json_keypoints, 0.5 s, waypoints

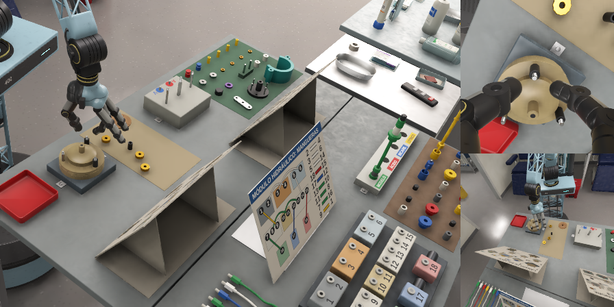R 495 -115 132, 1 0 -100, 97 26 1, 31, tips 0 -30 175, 30 107 170, 0 25 178, -30 110 169. Base. Camera 1143 -1217 1239, -13 73 -67, 93 33 18
{"arm": {"points": [494.6, -114.6, 252.1, 470.7, -121.5, 131.9, 520.2, -108.0, 132.2], "thumb": [0.0, -30.0, 175.3], "index": [30.3, 107.3, 170.3], "middle": [0.0, 24.6, 177.5], "ring": [-30.3, 110.3, 168.5]}, "base": [0.0, 0.0, 0.000]}

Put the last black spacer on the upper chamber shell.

{"arm": {"points": [560.4, -39.0, 275.0, 532.3, -52.6, 155.0, 588.8, -25.6, 155.0], "thumb": [0.0, -34.4, 175.9], "index": [30.3, 124.1, 157.2], "middle": [0.0, 31.8, 177.6], "ring": [-30.3, 123.8, 157.6]}, "base": [0.1, 0.0, 0.000]}
